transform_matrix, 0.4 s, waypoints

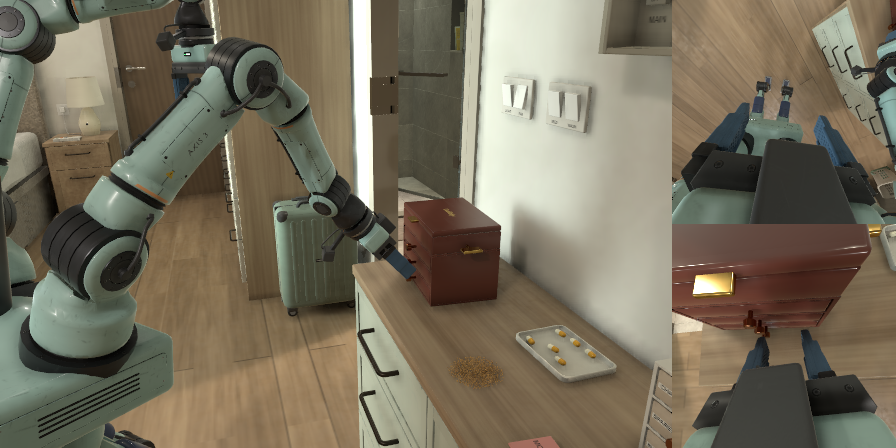R 459 -382 70, 50 -43 -75, -65 -76 0, 48. L 295 -39 389, 0 0 -100, 0 -100 0, 94. Camera -444 -813 519, 79 51 -34, 53 -84 -4
right matrix: 0.570 -0.652 0.500 0.459 -0.490 -0.759 -0.429 -0.382 0.659 0.000 -0.752 0.070; gripper: 0.048
left matrix: 1.000 0.000 -0.001 0.295 0.000 -1.000 0.000 -0.039 -0.001 0.000 -1.000 0.389; gripper: 0.094

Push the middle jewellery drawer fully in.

right matrix: 0.647 -0.655 0.390 0.422 -0.561 -0.755 -0.338 -0.341 0.516 0.000 -0.856 0.142; gripper: 0.080
left matrix: 1.000 0.000 0.000 0.295 0.000 -1.000 0.000 -0.039 0.000 0.000 -1.000 0.389
